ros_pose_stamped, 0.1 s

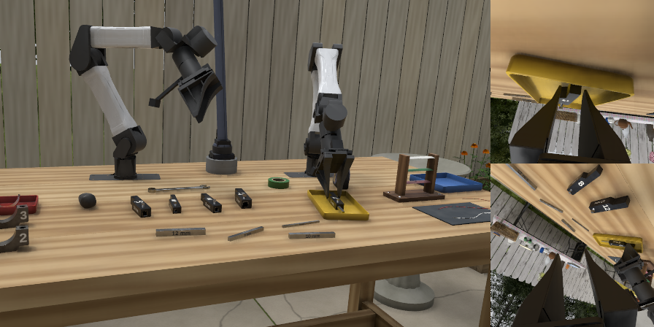R 257 -130 209, 68 31 -66, -71 48 -51, 32. L 347 226 20, 67 -12 -74, 18 98 0, 29. Camera 1465 -336 360, -94 27 -21, 26 96 5
right_pose: {position: {x: 0.2568, y: -0.1299, z: 0.2087}, orientation: {x: -0.505, y: 0.758, z: -0.066, w: 0.407}}
right_gripper: {position: 0.0318}
left_pose: {position: {x: 0.3470, y: 0.2257, z: 0.0196}, orientation: {x: 0.084, y: 0.928, z: -0.030, w: 0.361}}
left_gripper: {position: 0.0285}

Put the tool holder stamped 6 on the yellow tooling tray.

right_pose: {position: {x: 0.2568, y: -0.1298, z: 0.2088}, orientation: {x: -0.505, y: 0.758, z: -0.066, w: 0.408}}
right_gripper: {position: 0.0313}
left_pose: {position: {x: 0.3487, y: 0.2253, z: 0.0206}, orientation: {x: 0.083, y: 0.927, z: -0.030, w: 0.364}}
left_gripper: {position: 0.0286}
